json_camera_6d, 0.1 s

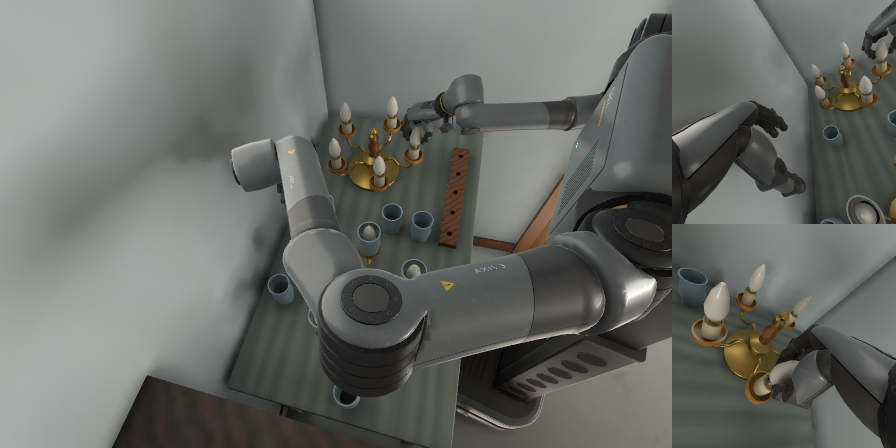R 232 -251 1107, 7 50 86, -82 -46 34, 26, tips 16 24 123, 25 67 125, 6 66 124, -14 43 56. L -112 -84 826, 9 51 86, 19 84 -52, 76, tips 16 0 124, 28 -93 125, 6 -93 125, -13 -40 67. Base. Camera 1018, -8 -51 -86
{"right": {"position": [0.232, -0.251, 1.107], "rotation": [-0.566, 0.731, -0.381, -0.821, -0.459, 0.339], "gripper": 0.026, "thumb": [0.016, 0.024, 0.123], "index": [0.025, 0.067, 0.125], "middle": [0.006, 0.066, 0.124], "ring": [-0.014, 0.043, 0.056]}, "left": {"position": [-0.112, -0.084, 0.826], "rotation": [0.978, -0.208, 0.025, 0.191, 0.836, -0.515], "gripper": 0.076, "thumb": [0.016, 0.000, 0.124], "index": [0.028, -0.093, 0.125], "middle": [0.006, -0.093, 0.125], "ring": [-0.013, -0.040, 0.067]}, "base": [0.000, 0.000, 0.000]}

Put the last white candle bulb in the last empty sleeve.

{"right": {"position": [0.231, -0.249, 1.108], "rotation": [-0.877, 0.446, -0.180, -0.475, -0.742, 0.473], "gripper": 0.011, "thumb": [0.019, 0.038, 0.120], "index": [0.024, 0.059, 0.123], "middle": [0.006, 0.061, 0.123], "ring": [-0.014, 0.043, 0.056]}, "left": {"position": [-0.113, -0.084, 0.826], "rotation": [0.978, -0.209, 0.024, 0.191, 0.836, -0.515], "gripper": 0.076, "thumb": [0.016, 0.000, 0.124], "index": [0.028, -0.092, 0.125], "middle": [0.006, -0.093, 0.125], "ring": [-0.013, -0.040, 0.066]}, "base": [0.000, 0.000, 0.000]}
